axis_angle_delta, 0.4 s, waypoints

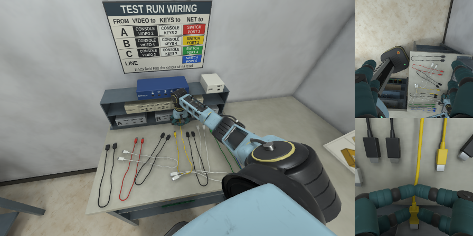R 543 -410 36, 0 -6 -100, 49 87 -5, 0, tips 19 -4 109, 19 6 110, -19 12 107, -19 -12 108. L 500 277 574, 0 0 -100, 91 -43 0, 112, tips 19 66 131, 19 -66 131, -19 -66 131, -19 66 131. Base. Head -38 45. Camera 118 -51 648, 56 -44 -71, -62 -79 0

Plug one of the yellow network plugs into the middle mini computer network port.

right position: 1.6 -0.9 0.2; rotation: -0.78 -0.52 -0.36 0.1; thumb: 0.0 1.2 -1.2; index: 0.0 -1.9 -1.8; middle: 0.0 -1.5 -1.2; ring: 0.0 1.6 -1.3
left position: -0.1 0.1 0.0
base: 0.0 0.0 0.0
